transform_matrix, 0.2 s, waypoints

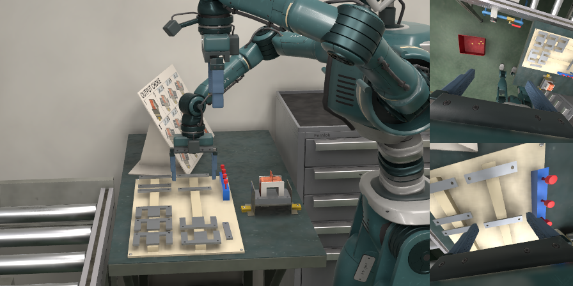R 459 -344 51, 0 7 -100, -100 -1 -1, 104. L 430 234 442, 0 0 -100, 0 -100 0, 110. Base. Camera 515 1585 788, -6 -95 -31, -100 6 -1
right matrix: 0.012 -1.000 0.004 0.459 -0.997 -0.012 0.072 -0.344 -0.072 -0.005 -0.997 0.051; gripper: 0.104
left matrix: 1.000 0.001 0.000 0.430 0.001 -1.000 -0.001 0.234 0.000 0.001 -1.000 0.442; gripper: 0.110
base: 0.000 0.000 0.000

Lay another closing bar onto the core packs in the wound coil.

right matrix: 0.012 -1.000 0.004 0.458 -0.997 -0.012 0.072 -0.342 -0.072 -0.005 -0.997 0.029
left matrix: 1.000 0.002 -0.001 0.431 0.002 -1.000 -0.001 0.234 -0.001 0.001 -1.000 0.442
